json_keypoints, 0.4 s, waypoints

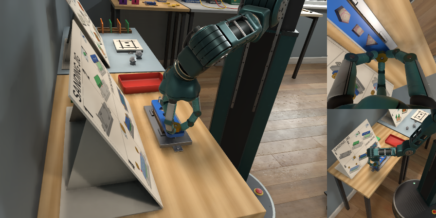R 391 -232 53, 0 1 -100, 67 74 1, 21, tips 0 -18 150, 17 10 151, -15 9 150. Base. Camera 949 -176 432, -85 -14 -51, -21 97 9
{"arm": {"points": [390.6, -233.0, 172.9, 377.3, -247.1, 52.7, 404.7, -216.6, 53.1], "thumb": [0.0, -18.4, 149.9], "index": [17.4, 10.1, 150.5], "middle": [-15.5, 8.9, 150.0]}, "base": [0.0, 0.0, 0.000]}

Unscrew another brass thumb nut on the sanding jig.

{"arm": {"points": [388.9, -231.2, 174.8, 393.8, -256.6, 54.8, 385.3, -205.0, 54.9], "thumb": [0.0, 15.2, 126.0], "index": [-25.6, -15.0, 109.6], "middle": [25.3, -14.9, 110.1]}}
